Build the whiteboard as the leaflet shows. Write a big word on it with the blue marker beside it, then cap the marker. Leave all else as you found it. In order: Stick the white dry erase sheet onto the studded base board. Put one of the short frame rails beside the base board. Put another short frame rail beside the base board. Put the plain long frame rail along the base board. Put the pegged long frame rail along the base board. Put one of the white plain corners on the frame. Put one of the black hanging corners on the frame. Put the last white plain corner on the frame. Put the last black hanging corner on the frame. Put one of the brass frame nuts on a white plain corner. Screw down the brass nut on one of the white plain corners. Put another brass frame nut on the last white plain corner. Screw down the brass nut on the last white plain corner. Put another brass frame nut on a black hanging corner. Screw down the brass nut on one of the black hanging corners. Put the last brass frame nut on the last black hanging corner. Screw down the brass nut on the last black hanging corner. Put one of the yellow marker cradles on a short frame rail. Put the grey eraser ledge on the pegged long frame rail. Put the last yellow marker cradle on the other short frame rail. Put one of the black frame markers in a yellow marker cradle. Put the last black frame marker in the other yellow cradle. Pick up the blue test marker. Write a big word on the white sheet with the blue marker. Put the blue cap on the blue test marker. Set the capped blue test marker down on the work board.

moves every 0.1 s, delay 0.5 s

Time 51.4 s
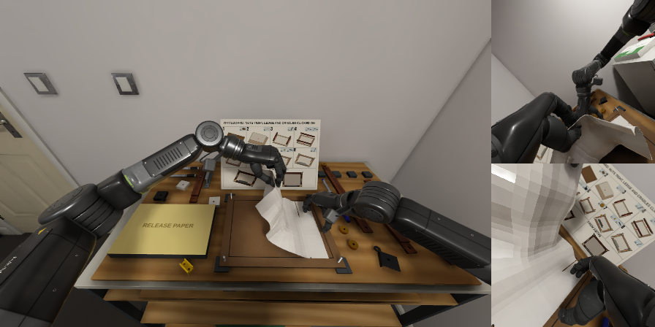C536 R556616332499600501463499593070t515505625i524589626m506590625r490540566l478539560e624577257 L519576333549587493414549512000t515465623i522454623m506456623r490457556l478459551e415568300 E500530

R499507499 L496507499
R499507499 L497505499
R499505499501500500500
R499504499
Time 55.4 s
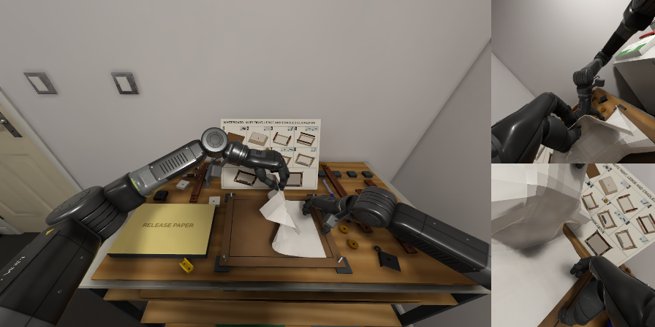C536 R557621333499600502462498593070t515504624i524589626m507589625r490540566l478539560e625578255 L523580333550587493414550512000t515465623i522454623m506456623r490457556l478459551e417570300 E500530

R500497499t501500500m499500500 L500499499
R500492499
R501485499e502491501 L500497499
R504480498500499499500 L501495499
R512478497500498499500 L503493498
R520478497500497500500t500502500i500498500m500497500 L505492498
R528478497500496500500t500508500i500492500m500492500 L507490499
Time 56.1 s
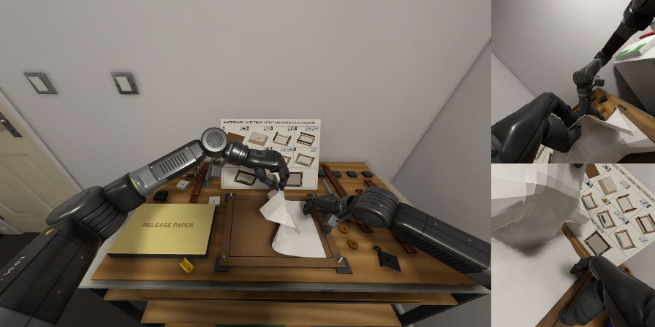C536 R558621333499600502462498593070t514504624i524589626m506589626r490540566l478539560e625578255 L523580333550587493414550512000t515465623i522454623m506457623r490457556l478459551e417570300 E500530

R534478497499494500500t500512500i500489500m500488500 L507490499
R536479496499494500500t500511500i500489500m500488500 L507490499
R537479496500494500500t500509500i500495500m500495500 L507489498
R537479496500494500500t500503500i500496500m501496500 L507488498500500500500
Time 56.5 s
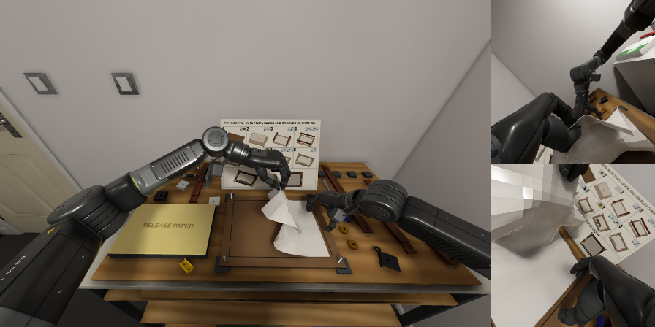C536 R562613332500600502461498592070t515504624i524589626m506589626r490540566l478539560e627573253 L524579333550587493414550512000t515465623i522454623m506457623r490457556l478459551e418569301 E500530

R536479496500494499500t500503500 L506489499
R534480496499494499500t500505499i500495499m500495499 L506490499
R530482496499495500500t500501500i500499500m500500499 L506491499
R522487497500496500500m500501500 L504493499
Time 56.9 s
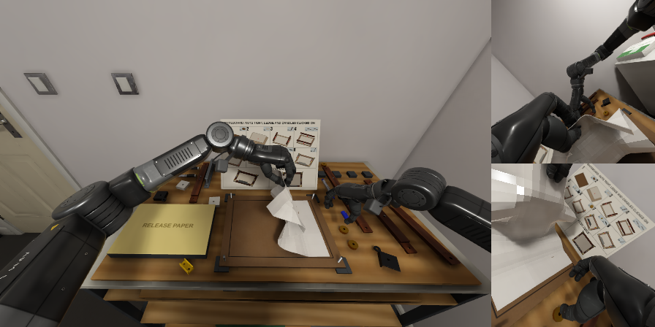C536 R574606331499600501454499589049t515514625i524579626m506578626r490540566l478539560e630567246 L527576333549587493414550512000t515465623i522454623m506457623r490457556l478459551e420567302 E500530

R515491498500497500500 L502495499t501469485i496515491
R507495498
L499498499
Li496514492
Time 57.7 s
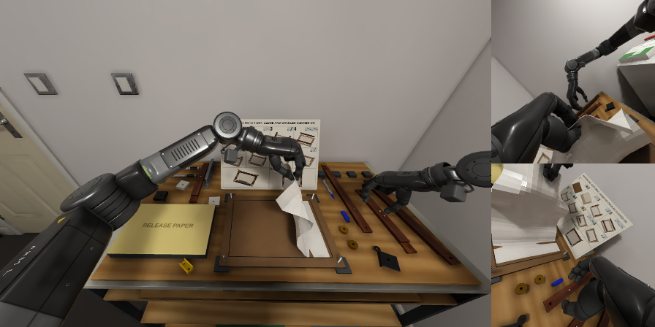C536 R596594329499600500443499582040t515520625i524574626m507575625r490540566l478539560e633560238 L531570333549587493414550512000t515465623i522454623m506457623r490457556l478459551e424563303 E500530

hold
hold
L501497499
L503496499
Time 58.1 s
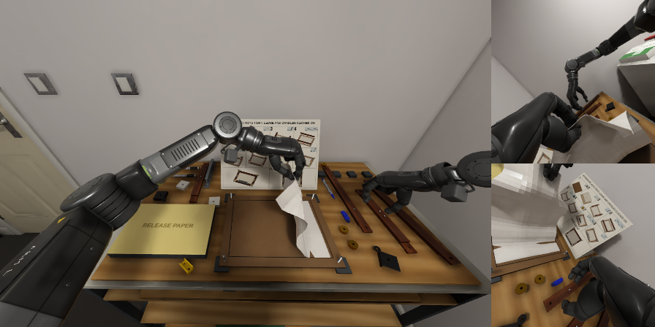C536 R596594329500600500443500582040t515519625i524574626m507575625r490540566l478539560e633560238 L532570333549587493414550512000t515465623i522454623m506457623r490457556l478459551e425563303 E500530

L505494499
L507493499e508492502
L509492499e509492502
L510491499e512492503
L510492499e513494503
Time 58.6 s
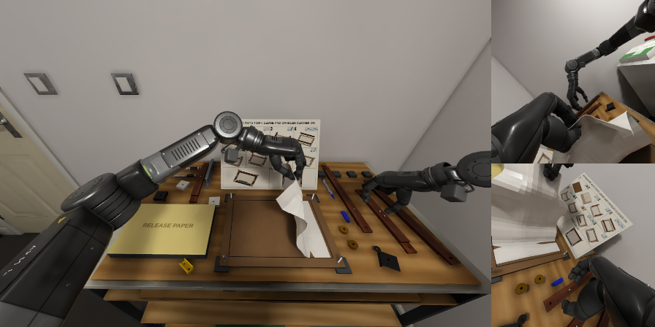C536 R596594329500600500443500582040t515519625i524574626m507575625r490540566l478539560e633560238 L532570333549587493414550512000t515465623i522454623m506457623r490457556l478459551e425563303 E500530

L510491499e512494502
R498498499 L510491499e513494502
L509492499500501500500e512494501
L506494499
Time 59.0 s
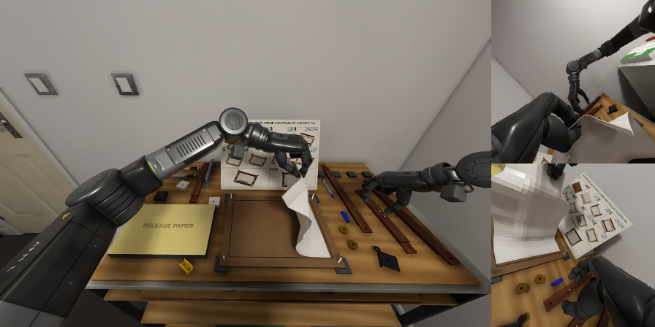C536 R596595329500600500443500582040t515519625i524574626m507575625r490540566l478539560e633560238 L536567333549587493414550512000t515465623i522454623m506457623r490457556l478459551e428561304 E500530

L503496499
L500498499
L497500499
L494503499
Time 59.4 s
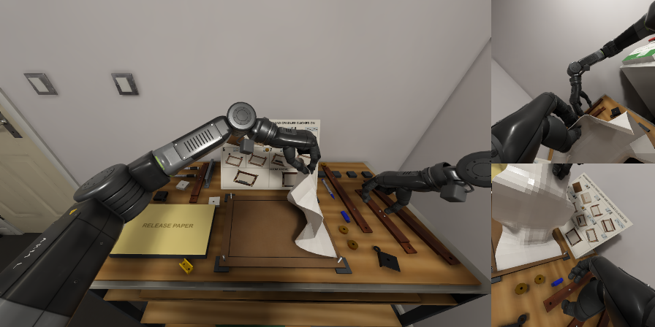C536 R596594329500600500443500582040t515519625i524574626m507575625r490540566l478539560e633560238 L540564334549587493414550512000t515465623i522454623m506457623r490457556l478459551e432558305 E500530

L491505499
L490507499
L490507499
L490507499
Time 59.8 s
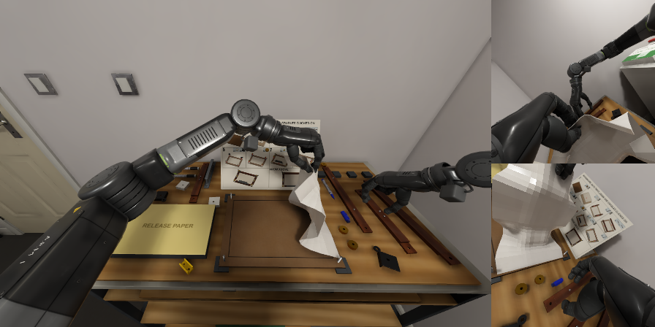C536 R596595329500600500443500582040t515519625i524574626m507575625r490540566l478539560e633560238 L542563334549587493414550512000t515465623i522454623m506457623r490457556l478459551e435557305 E500530

L491506499
L493504499
L495502499
hold
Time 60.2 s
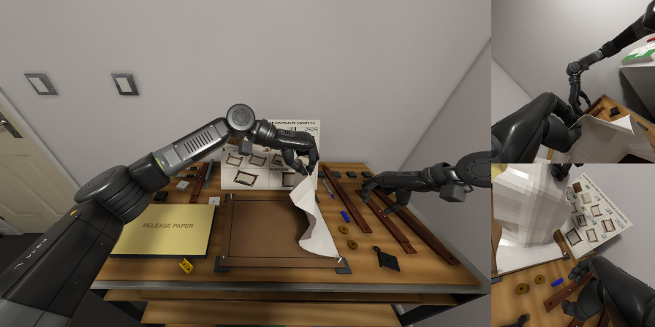C536 R596594329500600500443500582040t515519625i524574626m507575625r490540566l478539560e633560238 L539566334549587493414550512000t515465623i522454623m506457623r490457556l478459551e432559305 E500530

hold
hold
L497500499
L495503499
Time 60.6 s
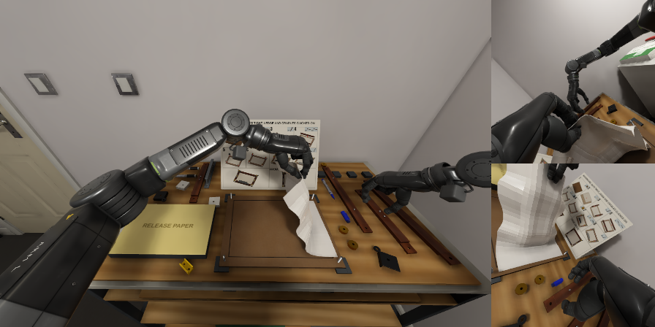C536 R596594329500600500443500582040t515519625i524574626m507575625r490540566l478539560e633560238 L536569334549587493414550512000t515465623i522454623m506457623r490457556l478459551e429562304 E500530

L491506499
L488509499
L486511499
L485511499
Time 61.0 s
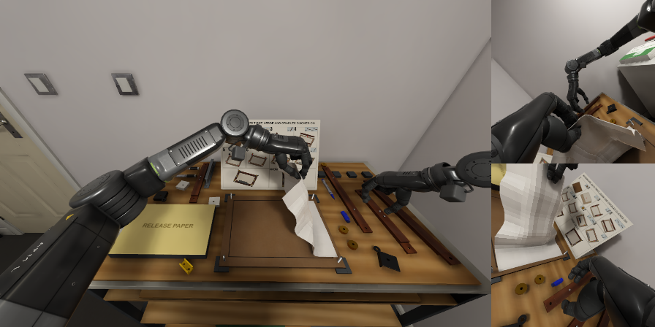C536 R596595329500600500443500582040t515519625i524574626m507575625r490540566l478539560e633560238 L535569334549587493414550512000t515465623i522454623m506457623r490457556l478459551e429562304 E500530

L485511498e488506497
L485512499e488506496
L486512499e489507496
L486512499
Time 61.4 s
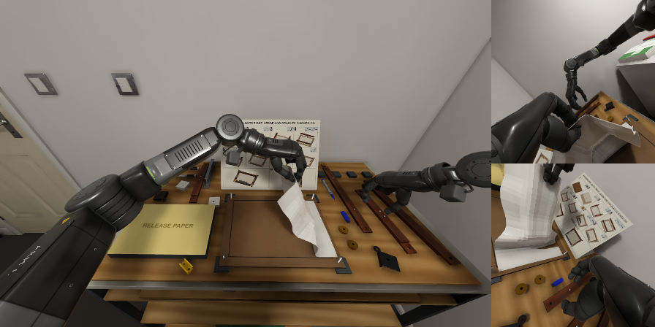C536 R596595329500600500443500582040t515519625i524574626m507575625r490540566l478539560e633560238 L531573334549587493414550512000t515465623i522454623m506457623r490457556l478459551e425565303 E500530

L486512499
L485511499
L485512499
L486513499
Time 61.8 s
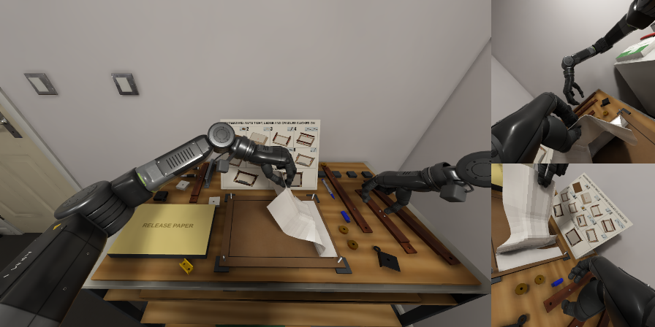C536 R596594329499600500443500582040t515519625i524574626m507575625r490540566l478539560e633560238 L526578334549587493414550512000t515465623i522454623m506457623r490457556l478459551e421567302 E500530

L487512499
L488511499
L490507499
L493505499
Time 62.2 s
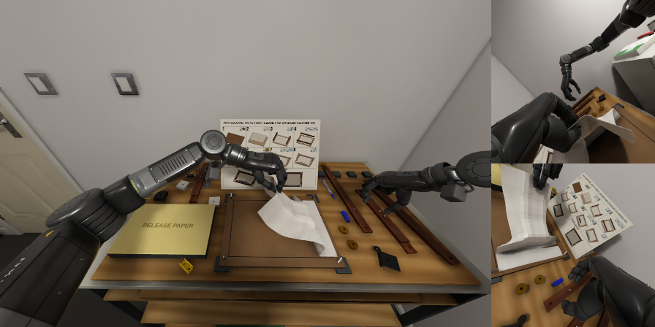C536 R596594329499600500443500582040t515519625i524574626m507575625r490540566l478539560e633560238 L521583334549587493414550512000t515465623i522454623m506457623r490457556l478459551e416571300 E500530

hold
hold
hold
hold
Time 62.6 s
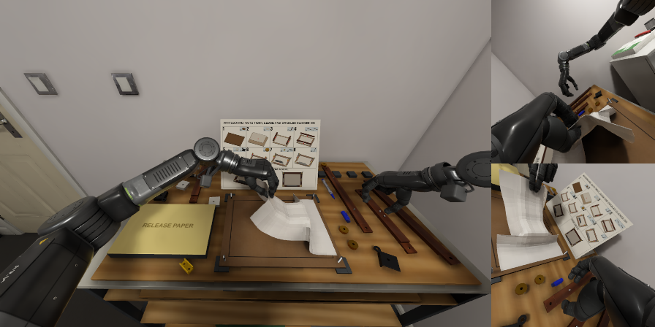C536 R596594329500600500443500582040t515519625i524574626m507575625r490540566l478539560e633560238 L516588334549587493414550512000t515465623i522454623m506457623r490457556l478459551e412575298 E500530

L498500499
L496501499
L493503499
L492504499
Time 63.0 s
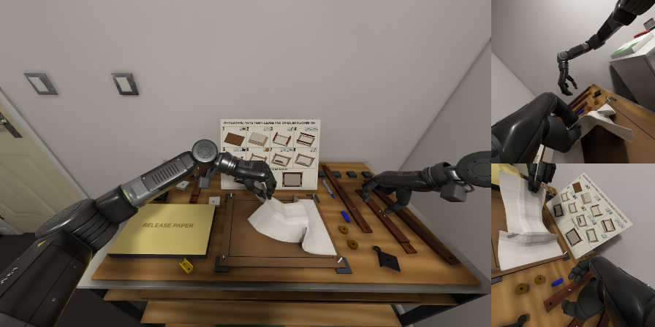C536 R596594329500600500443500582040t515519625i524574626m507575625r490540566l478539560e633560238 L515589334549587493414550512000t515465623i522454623m506457623r490457556l478459551e411576297 E500530

L491505498500501500500
L491506498
L490505499
L491504499
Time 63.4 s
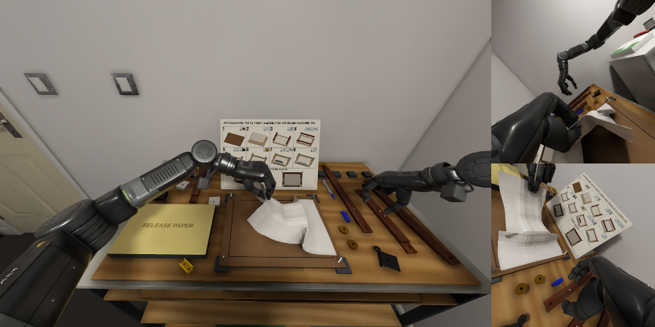C536 R596594329500600500443500582040t515519625i524574626m507575625r490540566l478539560e633560238 L513590334549587493414550512000t515465623i522454623m506457623r490457556l478459551e410576296 E500530

L493503499e496499498
L496502499
hold
L498500499
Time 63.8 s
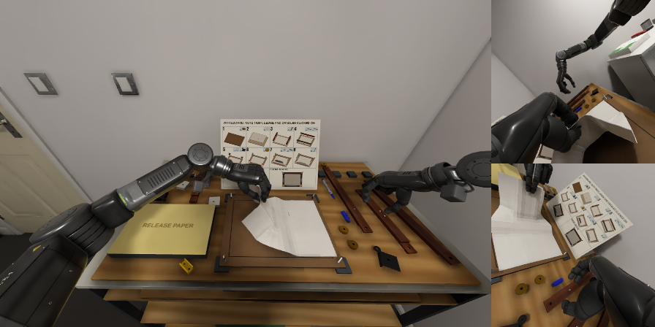C536 R596594329500600500443500582040t515519625i524574626m507575625r490540566l478539560e633560238 L510593334549587492414549513000t515465623i522454623m506457623r490457556l478459551e408578295 E500530

hold
hold
hold
hold
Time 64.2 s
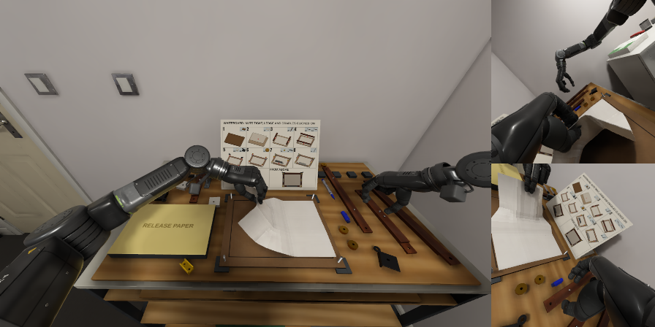C536 R596595329500600500443500582040t515519625i524574626m507575625r490540566l478539560e633560238 L508594334549587492414550513000t515465623i522454623m506457623r490457556l478459551e407578294 E500530

L498499499
L496499499
L494499499
L494499499
L494499498
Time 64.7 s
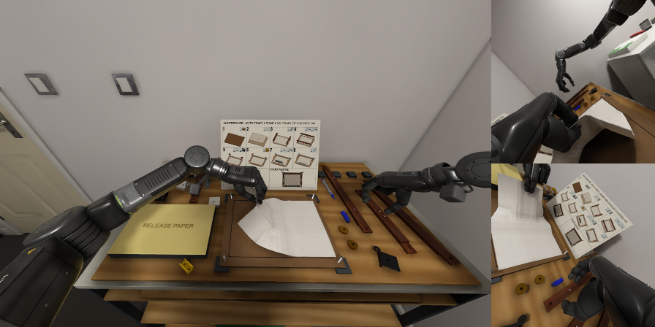C536 R596595329500600500443500582040t515519625i524574626m507575625r490540566l478539560e633560238 L508595334549587492414550513000t515465623i522454623m506457623r490457556l478459551e407578294 E500530

hold
L497498499
hold
hold
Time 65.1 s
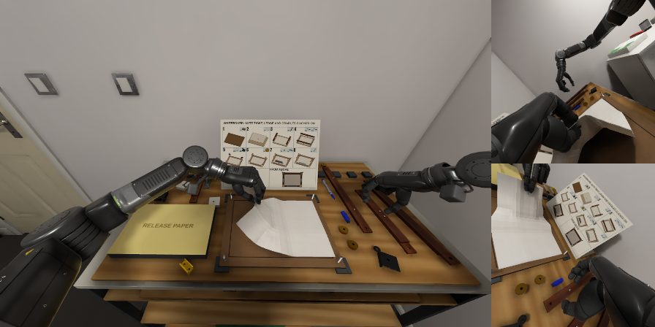C536 R596595329500600500443500582040t515519625i524574626m507575625r490540566l478539560e633560238 L507595334549587492414549513000t515465623i522454623m506457623r490457556l478459551e406578294 E500530

hold
L498500499t500468484i496513492
L497502499
L496504499
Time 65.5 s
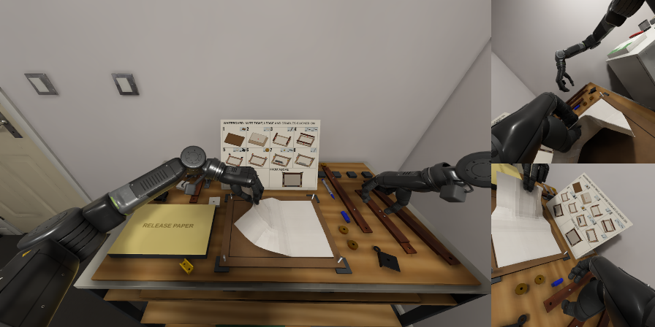C536 R596595329500600500443500582040t515519625i524574626m507575625r490540566l478539560e633560238 L505595334549587492414550513000t515465623i522454623m506457623r490457556l478459551e405578293 E500530

L494506499i496512493
L493507498
L493508498
L494508499t500469485i496514492
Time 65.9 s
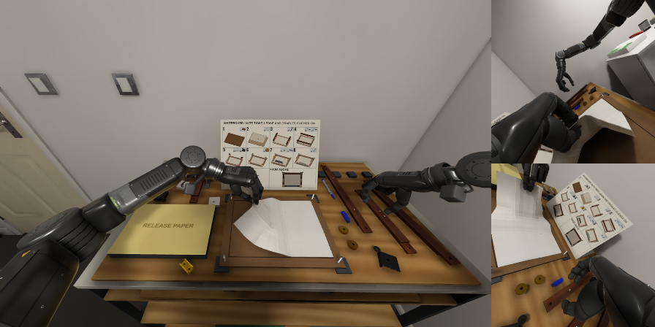C536 R596595329500600500443500582040t515519625i524574626m507575625r490540566l478539560e633560238 L505595334549587492414550513000t515465623i523454623m506456623r490457556l478459551e405579293 E500530

L494507499
L495504499
L497503499i496513493
L498501499
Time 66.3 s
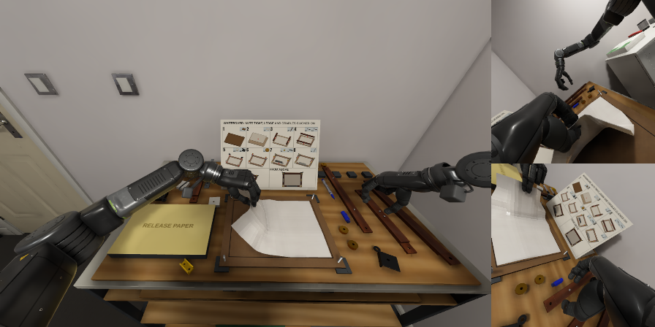C536 R596595329500600500443500582040t515519625i524574626m507575625r490540566l478539560e633560238 L503598333549587492414550513000t515465623i522454623m506456623r490457556l478459551e404580292 E500530

hold
hold
hold
L500499499
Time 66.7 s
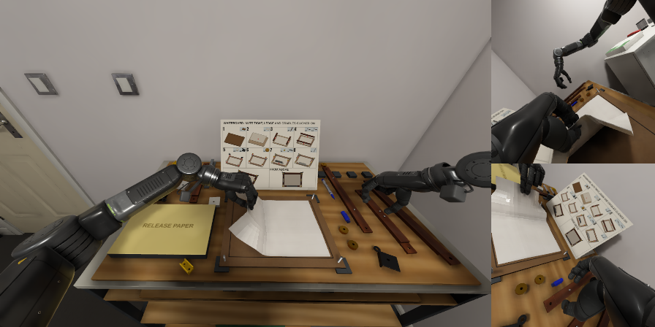C536 R596595329500600500443500582040t515519625i524574626m507575625r490540566l478539560e633560238 L501601333549587492414550513000t515465623i523454623m506456623r490457556l478459551e402582291 E500530

L501499499500501500500
L503499499
L504498499
L504499499
L502499499
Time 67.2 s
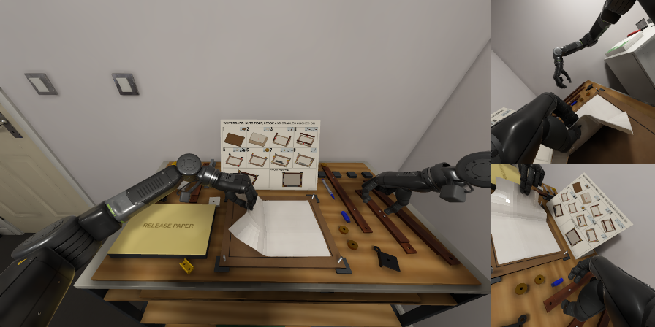C536 R596595329500600500443500582040t515519625i524574626m507575625r490540566l478539560e633560238 L501601333549587492414550513000t515465623i522454623m506456623r490457556l478459551e402582291 E500530

L501500500
hold
hold
hold
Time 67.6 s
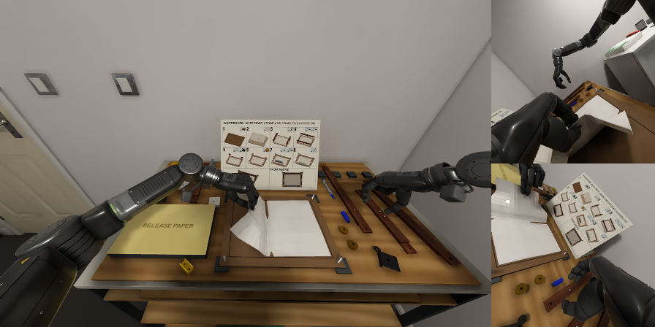C536 R596595329500600500443500582040t515519625i524574626m507575625r490540566l478539560e633560238 L503601333549587492414549514000t515465623i522454623m506456623r490457556l478459551e404582291 E500530

L499499500
L499498500
L499496500500501500500
L499494500
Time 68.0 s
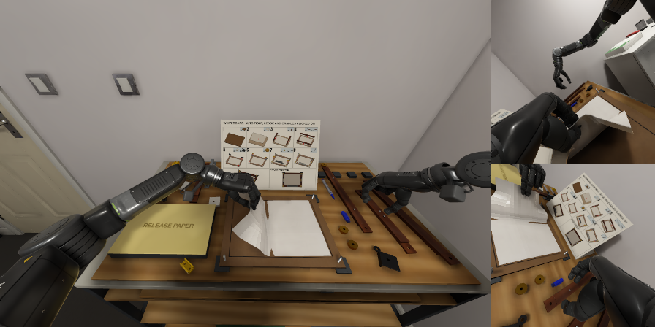C536 R596595330500600500443500582040t515519625i524574626m507575625r490540566l478539560e633560238 L504601333549587492414549514000t515465623i522454623m506456623r490457556l478459551e404582292 E500530

L499494499
R499498499 L499496498
L499497498i496514492
hold
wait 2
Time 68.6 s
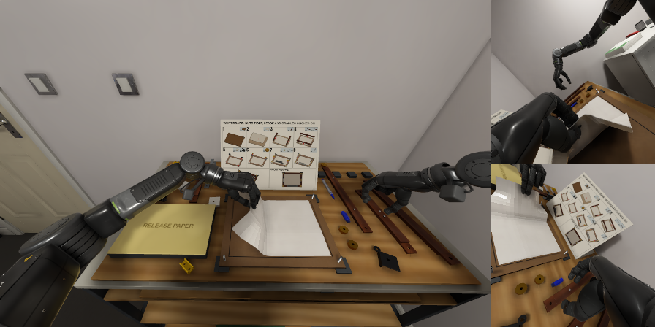C536 R596595329500600500443500582040t515519625i524574626m507575625r490540566l478539560e633560238 L503599333549587491414549515000t515465623i522453623m506457623r490457556l478459551e405581292 E500530

L500499499e500497501
L502499499e501497502
L504498499
L506498498
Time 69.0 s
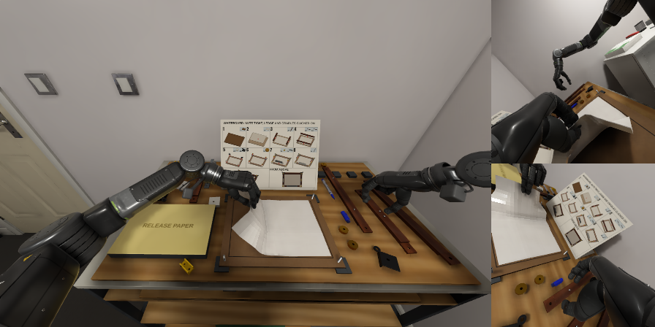C536 R596594329500600500443500582040t515519625i524574626m507575625r490540566l478539560e633560238 L503599333549587491414549515000t515465623i523454623m506457623r490457556l478459551e405581292 E500530

L505498498
L503499498
L501499499
L500499499
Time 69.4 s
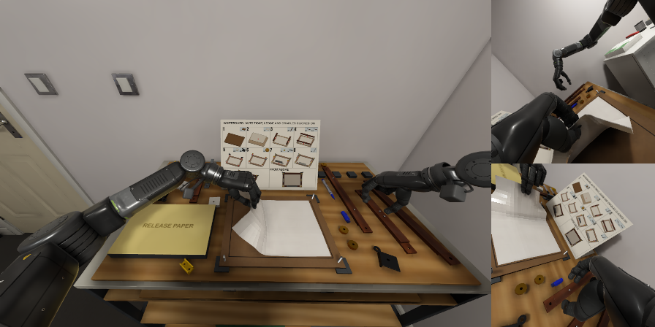C536 R596594329500600500443500582040t515519625i524574626m507575625r490540566l478539560e633560238 L504599333549587491414549515000t515465623i523454623m506457623r490457556l478459551e405580293 E500530

hold
hold
L501498499
L502497499
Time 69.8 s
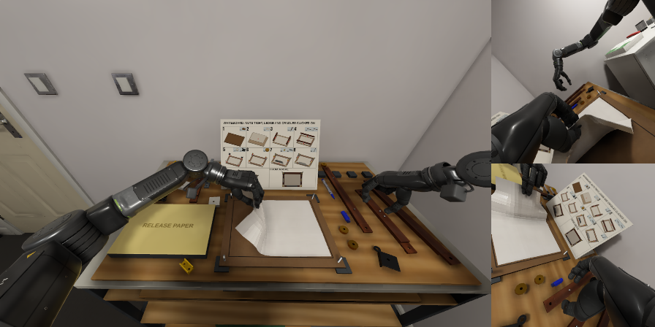C536 R596594329500600500443500582040t515519625i524574626m507575625r490540566l478539560e633560238 L506598333549587491414549515000t515465623i523454623m506457623r490457556l478459551e406580293 E500530

L505496499
L506495499
L506495498
L504496499
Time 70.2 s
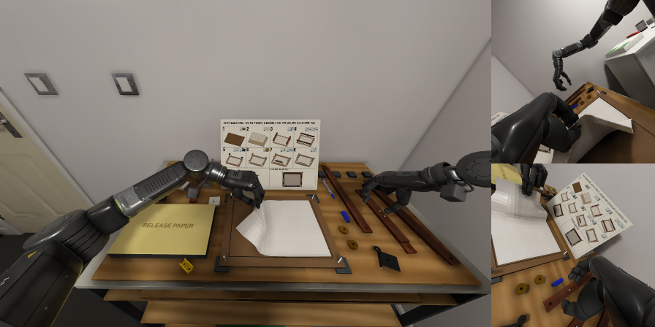C536 R596594329500600500443500582040t515519625i524574626m507575625r490540566l478539560e633560238 L507598333549587491414549515000t515465623i523454623m506457623r490457556l478459551e406580293 E500530

hold
hold
L499499499
hold
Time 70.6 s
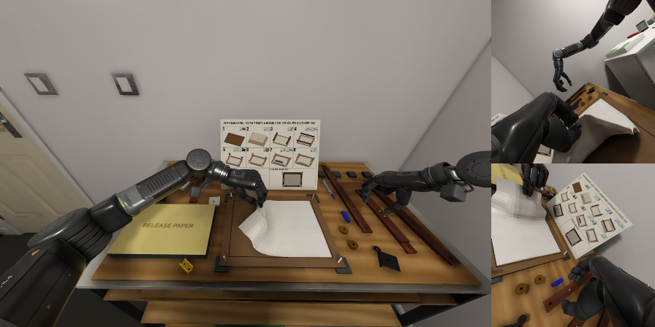C536 R596594329500600500443500582040t515519625i524574626m507575625r490540566l478539560e633560238 L509597333549587491414549515000t515465623i523454623m506457623r490457556l478459551e407580294 E500530

hold
L499500499
L499501499
L498503500
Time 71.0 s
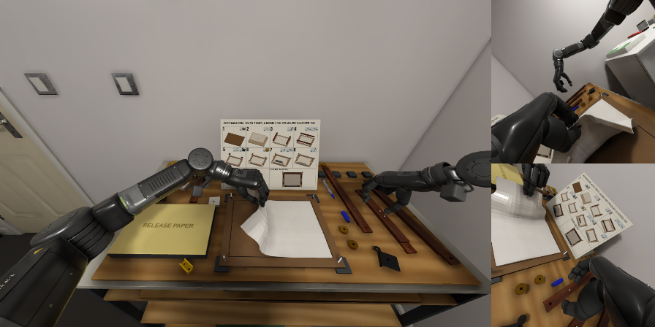C536 R596594329500600500443500582040t515519625i524574626m507575625r490540566l478539560e633560238 L510597333549587491414549515000t515465623i523454623m506456623r490457556l478459551e408579295 E500530

L497504500
L495504500
L493503500
L491502500
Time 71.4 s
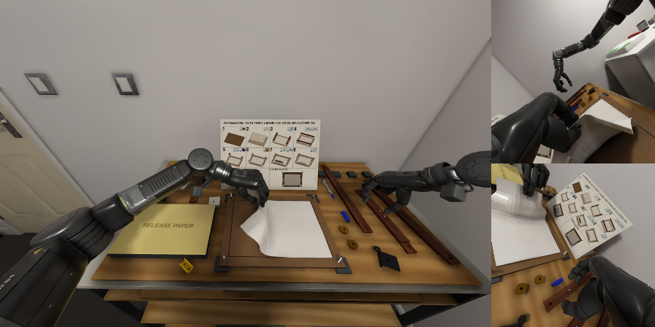C536 R596594329500600500443500582040t515519625i524574626m507575625r490540566l478539560e633560238 L510597333549587491414549515000t515465623i523454623m506456623r490457556l478459551e408580295 E500530

L489501500
L490503499
L492504499500500500500t501468484m497518486
L494504499
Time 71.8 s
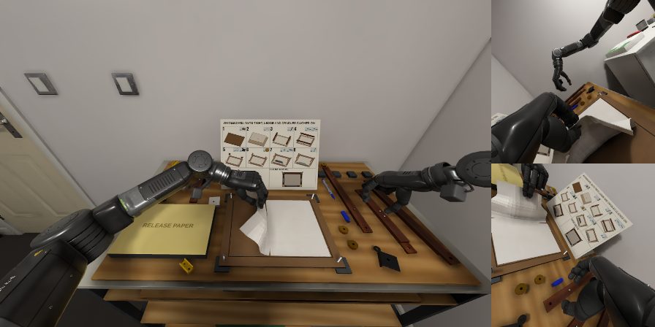C536 R596594329499600500443500582040t515519625i524574626m507575625r490540566l478539560e633560238 L509599333549587491414550515000t515465623i522454623m506456623r490457556l478459551e408581294 E500530

L495503499
L497503499
hold
L499503499
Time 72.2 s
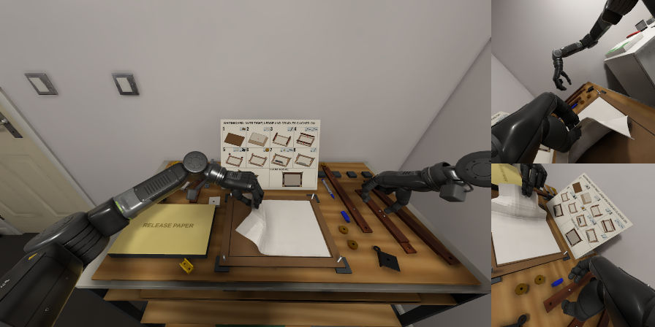C536 R596594330500600500443500582040t515519625i524574626m507575625r490540566l478539560e633560238 L506600333549587492415550515000t515466623i522455623m506456623r490457556l478459551e406582293 E500530

hold
hold
L498503499
L496503499
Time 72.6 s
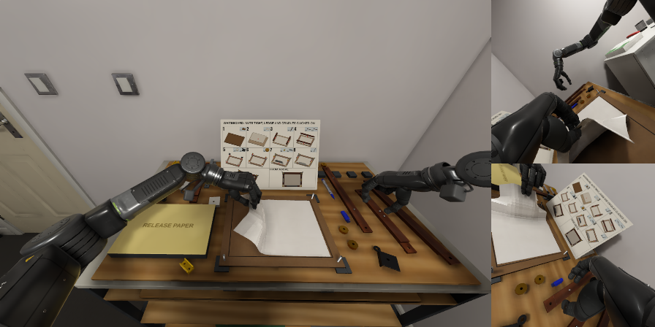C536 R596594330500600500443500582040t515519625i524574626m507575625r490540566l478539560e633560238 L504600333550586492415550515000t515466623i522455623m506456623r490457556l478459551e405582292 E500530

L495503499500499501500
L494501499e494497498
L495499499500499500500e495496499
L496497499
L497497499
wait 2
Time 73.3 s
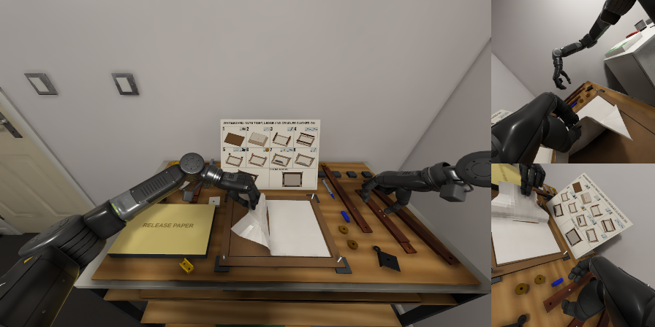C536 R596594329500600500443500582040t515519625i524574626m507575625r490540566l478539560e633560238 L503601333549587492414550514000t515465623i522454623m506456622r490457556l478459551e403582291 E500530

L499499499
hold
L500498499
L501496499
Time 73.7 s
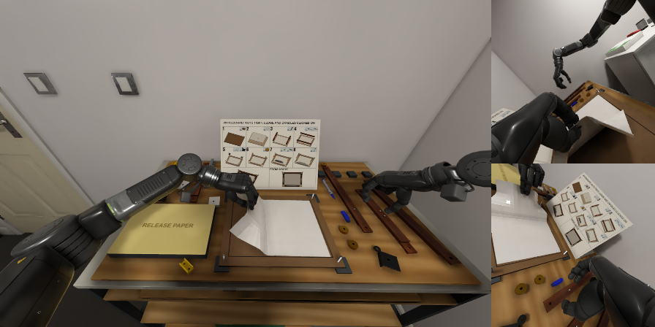C536 R596594329500600500443500582040t515519625i524574626m507575625r490540566l478539560e633560238 L502601333549587492414550513000t515465623i522454623m506456622r490457556l478459551e402581291 E500530

L502495499
L505496498
L508496498
L509495498
